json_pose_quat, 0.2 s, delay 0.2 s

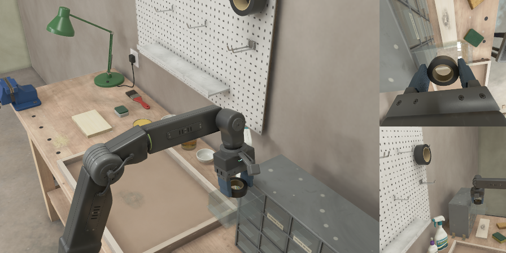R 441 -25 321, 3 -20 -98, -99 -15 0, 61. Camera -19 -739 1046, 35 77 -54, 91 -42 0
{"arm": {"position": [0.441, -0.025, 0.321], "rotation": [0.066, 0.755, -0.647, 0.077], "gripper": 0.061}}

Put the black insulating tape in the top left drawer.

{"arm": {"position": [0.441, -0.025, 0.283], "rotation": [0.066, 0.756, -0.647, 0.078], "gripper": 0.054}}
